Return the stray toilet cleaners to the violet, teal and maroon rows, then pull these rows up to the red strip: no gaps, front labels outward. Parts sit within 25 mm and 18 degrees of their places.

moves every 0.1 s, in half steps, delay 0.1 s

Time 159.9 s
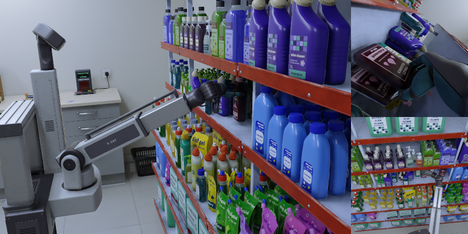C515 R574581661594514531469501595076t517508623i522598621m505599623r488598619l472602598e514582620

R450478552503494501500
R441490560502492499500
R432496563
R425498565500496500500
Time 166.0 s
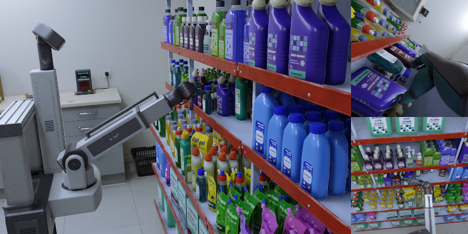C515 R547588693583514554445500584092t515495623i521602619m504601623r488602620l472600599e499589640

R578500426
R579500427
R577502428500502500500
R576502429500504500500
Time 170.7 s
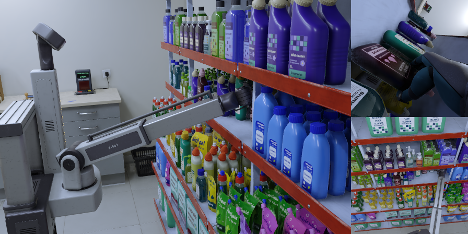C515 R600587658583514553446500584077t518504623i521596621m504596623r488596620l472591603e550586610

hold
R497494499
R486492497t496534495r500496500
R473492496500504500500
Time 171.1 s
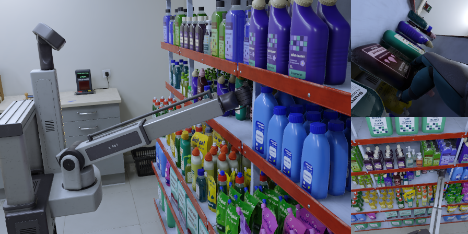C515 R598586658583514553446500584077t518504623i521596621m504596623r488595619l472591603e549585610

R457492492500506500500
R444492491500508500500t496534494r501495501
R446496494500508500500
R457500497
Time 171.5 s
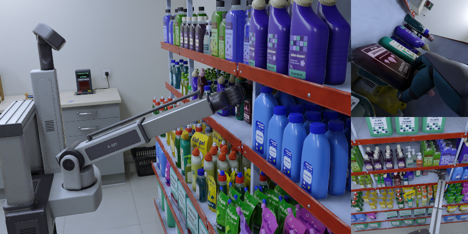C515 R588586656586514548451500587077t517504623i521596621m504596623r488595619l472591603e536585610

R477508498500502500500
R493512500
R500508500
R500504500t496526497i500485502m500491500r500497500l500499501
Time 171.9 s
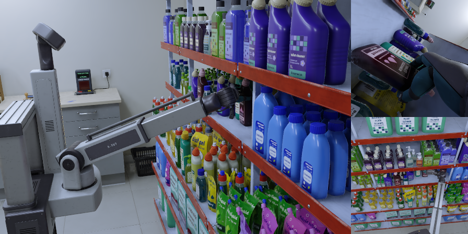C515 R585588656587514547452500588077t516504622i521596621m504596623r488595620l472591603e532587610

Rt499509500i500495501m500497500r500499500l500500501
Rt501500500i500501500m501500500r501500500
Rt502499500m500501500r500500501l500503498
Rr500501500l500502499
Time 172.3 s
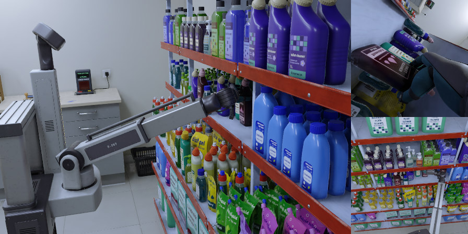C515 R584588656587514548452500588081t516501622i521598621m504598623r488597619l472591603e532587610

Rt501500500i500501500m500501500r500501500l500503498
Rt500498500i500502499m500503500r500503500l499504498
Rt500492499i500509496m500506500l500507497
Rt499492500i500509496m500506500r500503501l500510495
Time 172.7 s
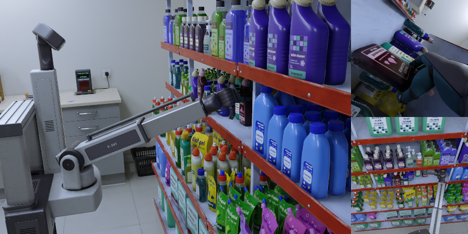C515 R584588656587514548452500588087t517499622i521601620m504601623r488600620l471597601e532587610

Rt499494500i500505498m500503500r500503500l500510494
Rt499498500i500499500m500499500r500502500
Rt499500500i500497501m500497500
Ri500497501
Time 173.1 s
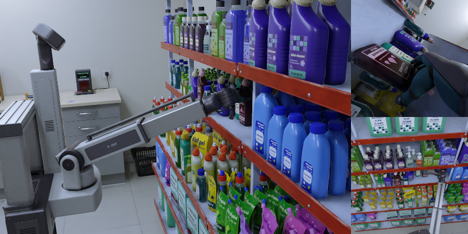C515 R584588656587514548452500588093t515494622i521604619m504602623r488603620l471607595e532587610

Ri500497501l500499500
Ri500497501l500498501
Rt500499500i500498501m500501500r500501500l500499501
R498500497502500499500l500499501
R496500493502502499500t500497500i500501500m500502500r500502500
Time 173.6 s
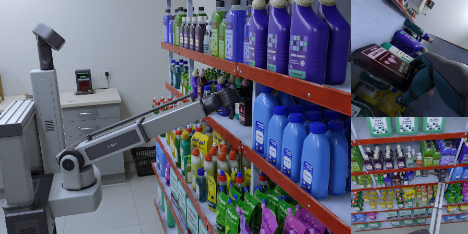C515 R584588656587513548452500588093t515493622i521602620m504602623r488603620l471605596e532588610

R495500492501502497500t500498500m500502500
R492502488502502496500t500498500m500502500
R486502478505504492500i500501500m500502500r500501500
R481502467505508490500t500498500i500502500m500502500r500501499
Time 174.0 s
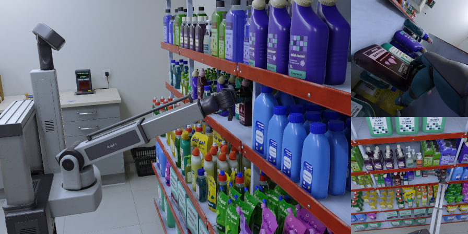C515 R582588653588509546454500589093t515491622i521603619m504604623r488605620l472605596e528590608

R481502453505516490500t500497499i500503499m500503499r500503499l500501499
R486502445503522491500l500499500
R491502439503528493500l500499501
R496500436501532494500r500501499
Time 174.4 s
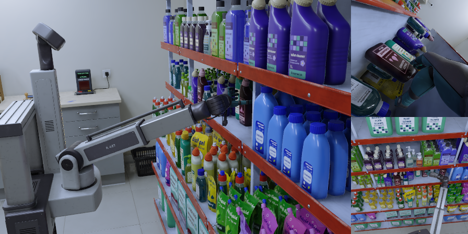C515 R579588640595502531469500595093t515488621i521605618m504607622r488608619l472604596e517593602

R500500438501534497500r500500499
R504502440500534500500
R508502447500536500500
R511502450500536500500
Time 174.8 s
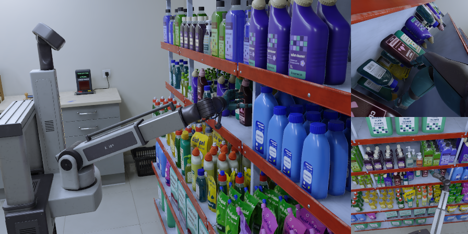C515 R580588624600500502498500600093t515488621i521606618m504607622r488608618l472604597e509595600

R511500455500532500500
R513500458500530500500
R515500464500526500500r500500501
R515500471498520501500
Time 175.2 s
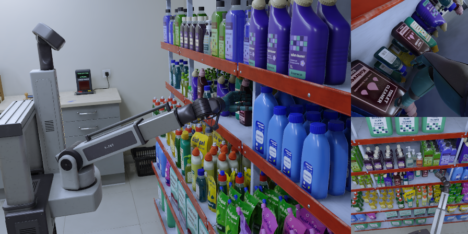C515 R583588614598500482518500598093t515488621i521606618m504607622r488608618l472604597e506595601

R509500485498512501500
hold
hold
hold
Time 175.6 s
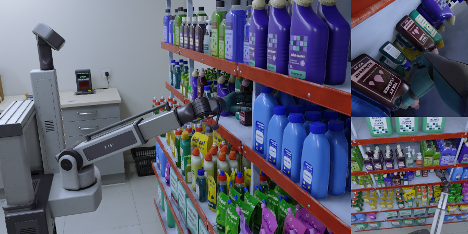C515 R583588613598500478522500598093t515487621i521606618m504607622r488608619l472604597e506594602

hold
R503502501
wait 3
R511500488500508500500
R521500474500516500500
R527502468500518500500
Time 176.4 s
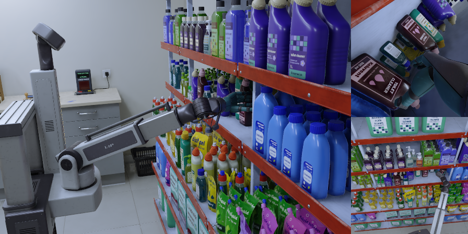C515 R585588610596500472528500596093t515487621i521606618m504607622r488608619l472604597e507595602

R532502465500518500500
R534500468500516500500
R531500475500512500500
R518502488
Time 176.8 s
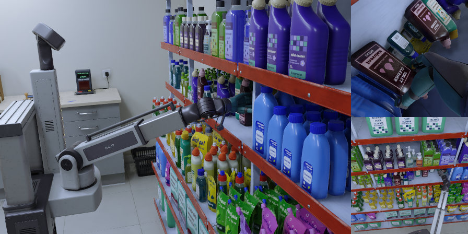C515 R591588604593500462538500593093t515487621i521606618m504607622r488608619l472604597e513594601

R507502496
hold
Rt500505501i500495502m500496501r500494501l500496502
Rt500506501i500494502m500495501r500493501l500495503
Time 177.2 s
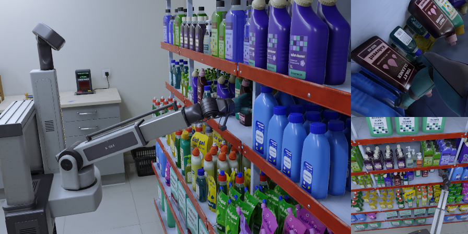C515 R593588602592500461539500592093t515488621i521605619m504607622r488607619l472603598e513594601

Rm500495501r500494500l500496502
Ri500496501m500496500r500496500l500499501
Ri500499500m500495500r500496500
Rt500504500i500501500m500495500r500495500
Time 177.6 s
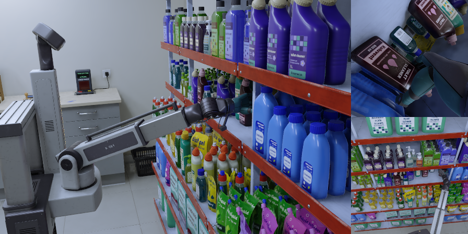C515 R593588602592500461539500592090t515494622i521599620m504600623r488599620l472599600e513594601

Rt500504500m500494500l500499500
Rt500504500m500495500r500496500l500497502
Rt500504500i500499500m500499500r500501500l500499500
Rt500504500i500496501l500501499
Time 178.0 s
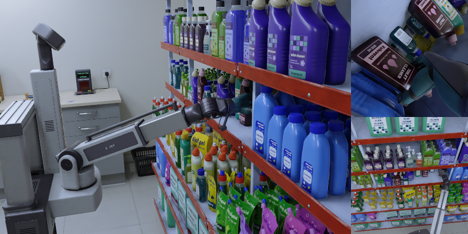C515 R593588603592500461539500592085t515498622i521600620m504596623r488596619l472598601e513594601

Rt500504500i500497501l500501500
Rt500504500i500501500l500497501
Rt499504500i500506498
Rt500511500i500499500m500496500r500498500
